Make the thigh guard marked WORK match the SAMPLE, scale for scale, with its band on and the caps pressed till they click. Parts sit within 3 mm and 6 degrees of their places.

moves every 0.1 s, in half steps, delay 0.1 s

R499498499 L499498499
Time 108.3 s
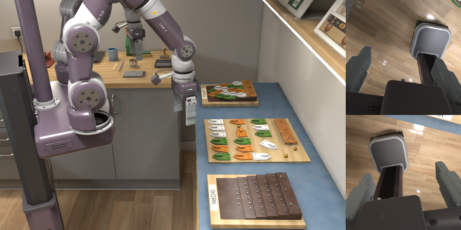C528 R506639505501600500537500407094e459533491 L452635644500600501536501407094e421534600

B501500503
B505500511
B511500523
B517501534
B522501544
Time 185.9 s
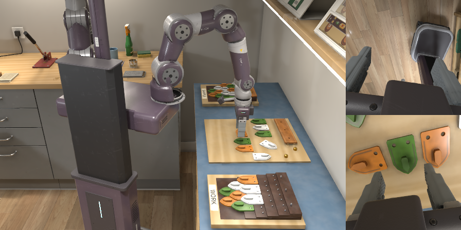C528 R567698575500600500494500400062e541576569 L388648680499600501592501461094e397548628

R505538491500490500500
R503540494
R500532497
R499524499
R499514499
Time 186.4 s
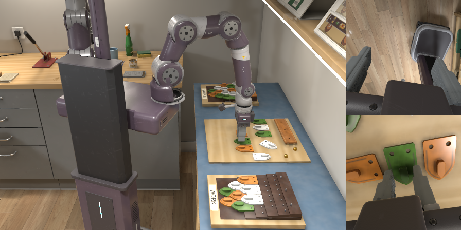C528 R568706574500600500499500400030e545583569 L388648680499600501592501461094e397548628

R499506499
hold
hold
R499500499500500500470
hold
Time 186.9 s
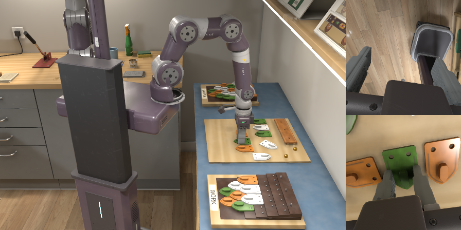C528 R568708574500600500499500400030e546585569 L388648680499600501592501462094e397548628

hold
hold
hold
hold
R499474499
R498444496
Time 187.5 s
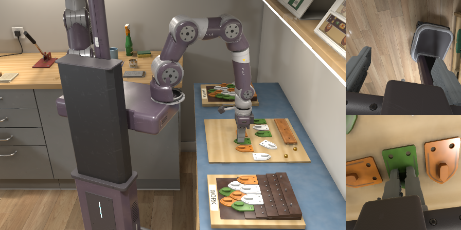C528 R568706574500600500499500400011e545583569 L388648680499600501592501461094e397548628

R498420485e458440480
R493416466e451440468
R491438437e463454455
R491468410
R492490397
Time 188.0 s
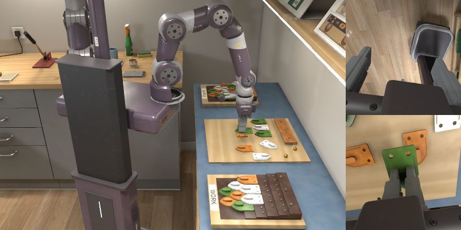C528 R566690565500600501499501400011e536571562 L388648680499600500592501461094e397548628

R492496394
R491498393
R491498393
R489498394497502500500
R488500393
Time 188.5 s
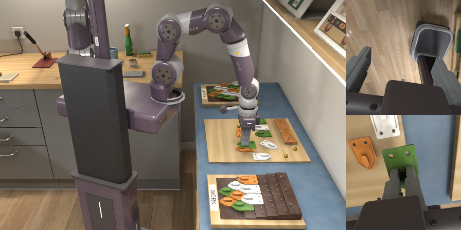C528 R564689534500600501498501400011e534570543 L388648680499600500592501461094e397547628

R488500393
R491498393
R491498393
R489500394
R489500394
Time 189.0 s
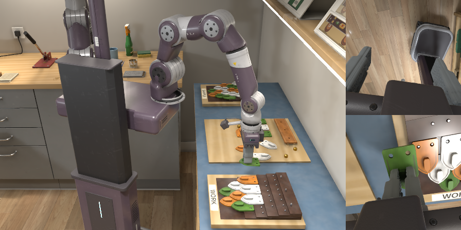C528 R562689505500600501498501400011e532573526 L388648680499600501592501461094e397547628

R491500393500502500500
R491498393
R491498393497500500500
R491500393
R489504397
